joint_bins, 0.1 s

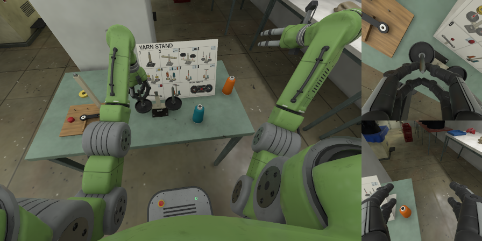R joints 35 4 87 50 51 -102 107, 622 -471 347, 83 -17 -53, -21 -98 -1, 116, tips 18 -66 147, 18 66 147, -18 66 146, -18 -66 147. L joints -9 15 84 19 73 -162 -156, 568 120 161, 1 0 -100, 54 -84 0, 6, tips 18 12 146, 18 -10 146, -18 -6 144, -18 5 144. Torso joints 577. Base. Camera 103 -10 649, 53 -6 -85, -12 -99 0

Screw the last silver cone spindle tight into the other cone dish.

128 128 128 128 128 128 128 236 128 128 128 128 128 128 128 128 128 128 128 128 128 129 128 128 128 128 128 0 128 132 130 128 121 132 128 123 131 128 133 131 128 128 128 128
